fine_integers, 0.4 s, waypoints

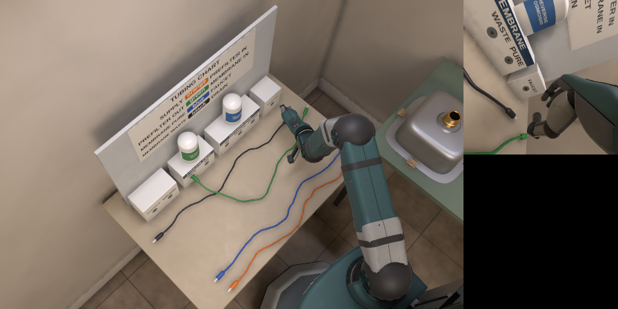R 633 -265 871, 35 -48 -81, 92 0 40, 18, tips 17 24 106, 17 70 108, 7 44 74. Camera 147 403 2287, 32 -26 -91, -62 -79 1
63277,-26547,87124,18666,16798,-820,1832,1703,2360,10639,1683,7021,10769,653,4363,7433

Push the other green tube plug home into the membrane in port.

63729,-31704,85124,16899,18317,-4140,1832,1668,2319,10658,1679,6998,10723,613,4366,7382
